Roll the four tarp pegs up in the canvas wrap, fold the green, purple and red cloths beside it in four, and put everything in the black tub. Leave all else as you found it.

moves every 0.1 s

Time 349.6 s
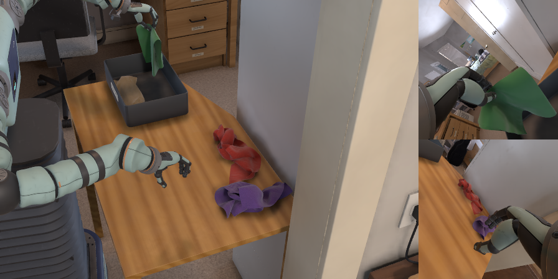C539 R481732499514599510579483559044t513511604i518568605m503568605e401680435 L453713670529595511411531466001t514465603i518452605m504451604e355683696

hold
hold
hold
hold
hold
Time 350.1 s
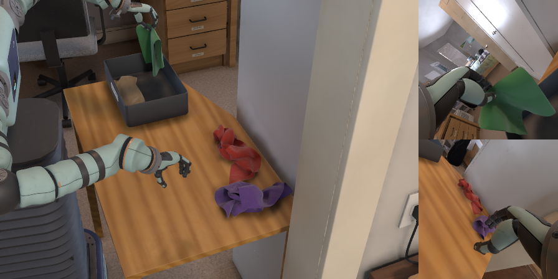C539 R481732499514599510579483559044t513511604i518568605m503568605e401680435 L453713670529595511411531466001t514465603i518452605m504451604e355683696

hold
hold
L500505501
L501511502499500501500
L502514502499500502500
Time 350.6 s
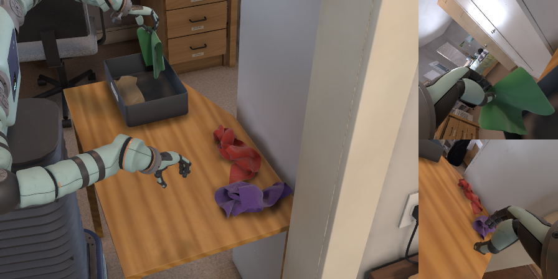C539 R481732499514599510579483559044t513511604i518568605m503568605e401680435 L453716671528595511411530466001t514465603i518452605m504451604e356685696

L504513502499500502500
L505513503499500502500
L505514503499500502500
L506514504499500502500
L508514505500500502500
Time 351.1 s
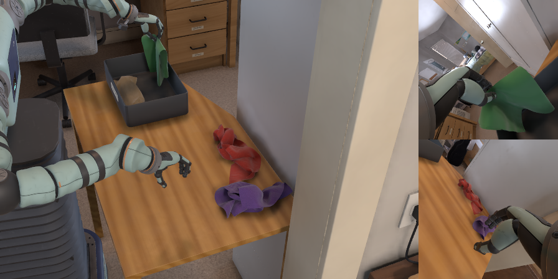C539 R481732499514599510579483559044t513511604i518568605m503568605e401680435 L457725673523597509410525465001t514465603i518452605m504451604e358690695

L510515505500500502500
L510515505499500502500
L508514504499500502500
L505513502499500502500
L499510500
